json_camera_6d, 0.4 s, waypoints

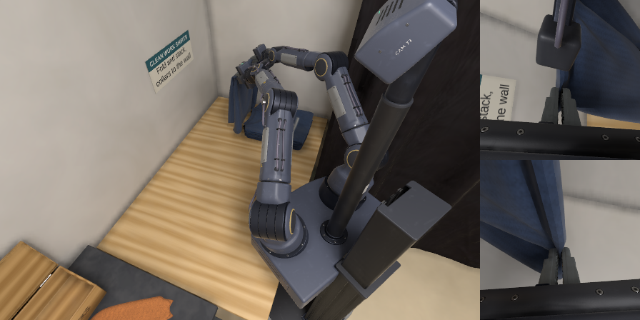R 71 -523 1327, -45 -25 86, -49 -73 -47, 6. L -6 -404 1225, -41 -28 87, 50 73 47, 4. Base. Camera 980, -5 -67 -74
{"right": {"position": [0.071, -0.523, 1.327], "rotation": [-0.743, 0.637, -0.206, -0.494, -0.730, -0.473], "gripper": 0.006}, "left": {"position": [-0.006, -0.404, 1.225], "rotation": [0.764, -0.625, 0.162, 0.496, 0.729, 0.471], "gripper": 0.004}, "base": [0.000, 0.000, 0.000]}

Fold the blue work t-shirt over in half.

{"right": {"position": [0.107, -0.508, 1.317], "rotation": [-0.733, 0.658, -0.175, -0.550, -0.724, -0.417], "gripper": 0.001}, "left": {"position": [0.030, -0.390, 1.214], "rotation": [0.746, -0.652, 0.134, 0.554, 0.720, 0.418], "gripper": 0.000}, "base": [0.000, 0.000, 0.000]}
